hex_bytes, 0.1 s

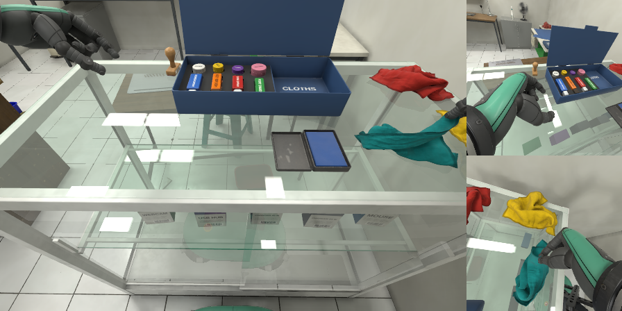R 409 236 309, -28 92 28, 89 36 -30, 0, tips 13 40 126, 17 49 125, 6 45 63, -10 42 56, -22 42 51. L -241 178 398, 71 71 -1, -1 0 -100, 30, tips 15 -16 125, 15 -78 126, 6 -44 74, -10 -40 66, -22 -39 59. Base. Head 0 44. Camera 337, 0 75 66, 100 0 0

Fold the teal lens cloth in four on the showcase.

83E7B77968137EF730FFF800800800800800800800800800800800800800800800800800800800800800AFB800800800800800800800800800800800800800800800800800800800800
